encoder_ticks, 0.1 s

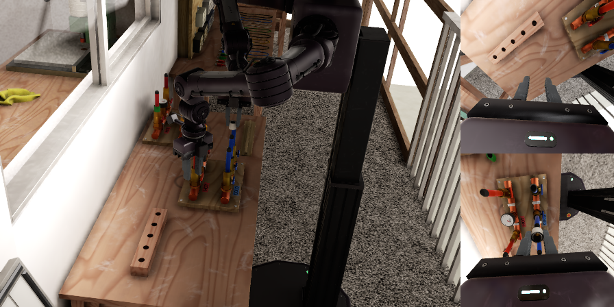R joints 92 11 -110 119 -72 -7 106, 294 -2 266, 0 0 -100, -100 -1 0, 23. L joints 96 71 -117 116 -70 -7 -87, 380 319 256, 0 0 -100, -64 -77 0, 32. Torso joints 935. Base. Camera 188 1592 1097, 6 -86 -51, -99 -10 6
3097,2170,799,3397,1231,1963,3253,23,3137,2858,722,3369,1250,1963,1059,32,935,0,0,2048

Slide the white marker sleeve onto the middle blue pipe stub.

3072,2166,774,3374,1250,1935,3234,20,3137,2858,722,3369,1250,1963,1059,32,935,0,0,2048
